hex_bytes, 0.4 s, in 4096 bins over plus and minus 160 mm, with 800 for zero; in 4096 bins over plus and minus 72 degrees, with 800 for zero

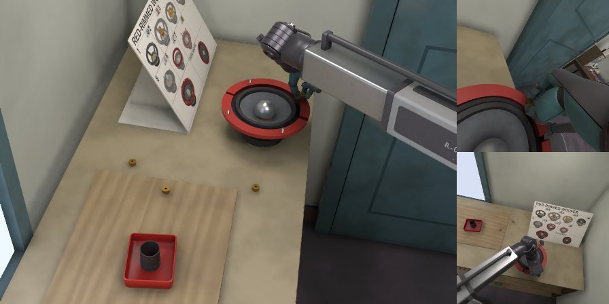R 253 945 1204, -1 100 1, 86 0 50, 8, tips 15 36 121, 23 60 122, 6 58 122, -8 29 64, -17 31 56. Base. Camera 1059, 5 70 72, 100 -7 0

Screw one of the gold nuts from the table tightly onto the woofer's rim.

80C7FB8017F9800BBDFFF7D17478528138618228068478258037FF80C800800800800800800
